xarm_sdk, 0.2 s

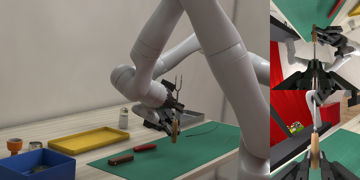R 419 22 97, -76 51 -40, 62 74 -25, 18. L 388 105 204, -2 -94 -33, 96 -10 25, 5. Camera -153 1389 501, 46 -87 -18, -87 -48 7
right.set_servo_cartesian([419.2, 21.7, 96.9, -148.1, -62.0, 111.2])
right.set_gripper_position(183)
left.set_servo_cartesian([387.6, 104.6, 203.8, 143.2, 65.6, 49.6])
left.set_gripper_position(49)

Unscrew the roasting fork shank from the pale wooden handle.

right.set_servo_cartesian([418.9, 21.6, 97.6, -148.2, -62.2, 111.3])
right.set_gripper_position(0)
left.set_servo_cartesian([386.9, 106.1, 203.7, 147.6, 67.6, 58.6])
left.set_gripper_position(198)
